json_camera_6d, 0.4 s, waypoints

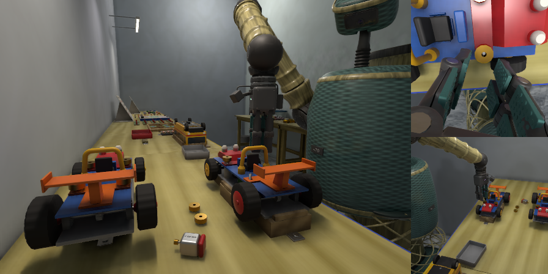R 146 18 592, 0 98 18, 6 -18 98, 32. Camera 246, 0 -98 -18
{"arm": {"position": [0.146, 0.018, 0.592], "rotation": [-0.998, -0.011, 0.056, 0.057, -0.177, 0.983], "gripper": 0.032}}

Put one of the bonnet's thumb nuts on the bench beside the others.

{"arm": {"position": [0.145, 0.034, 0.596], "rotation": [-0.998, -0.013, 0.060, 0.061, -0.175, 0.983], "gripper": 0.032}}
